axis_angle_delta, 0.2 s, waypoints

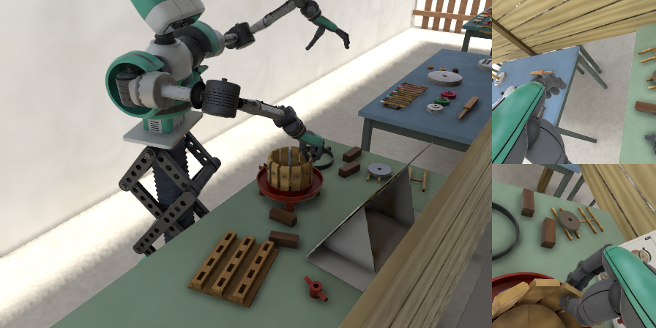R 506 84 905, -1 7 -100, 86 51 3, 6, tips 18 34 124, 23 55 126, 6 55 124, -10 43 56, -22 42 51. L 485 457 1193, -1 0 -100, -94 -34 1, 96, tips 15 32 111, 21 -125 111, 4 -125 113, -12 -126 108, -30 -122 88. Base. Camera 733 -1251 1695, -29 81 -52, 95 32 -3

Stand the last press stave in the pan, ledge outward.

right position: 0.0 0.0 0.0; gripper: 0.9; thumb: 0.0 -0.2 0.0; index: -0.1 0.2 0.0; middle: 0.0 0.2 0.0; ring: 0.0 -0.1 0.0; little: 0.0 0.0 0.0
left position: 0.0 0.0 0.0; thumb: 0.0 0.0 0.0; index: 0.0 0.0 0.0; middle: 0.0 0.0 -0.1; ring: 0.0 -0.1 0.0; little: 0.0 0.0 0.0
base: 0.0 0.0 0.0
